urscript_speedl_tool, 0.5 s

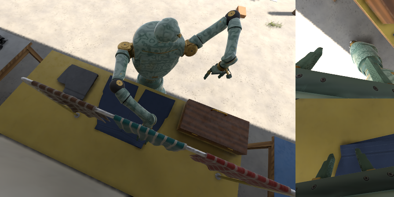R 21 996 103, -21 82 -53, -93 0 38, 54. L 557 854 565, -1 100 -1, -99 -1 -12, 110. Base. Camera 1073, 6 92 40, 100 -6 0

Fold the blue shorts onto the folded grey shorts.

speedl(in_tool([0.000, 0.000, 0.000, 0.00, 0.00, 0.00]), a=5) # right
rq_move(130) # right
speedl(in_tool([0.055, 0.038, 0.034, -0.36, 0.20, -0.05]), a=5) # left
rq_move(0) # left
set_base([0.000, 0.000, 0.000])
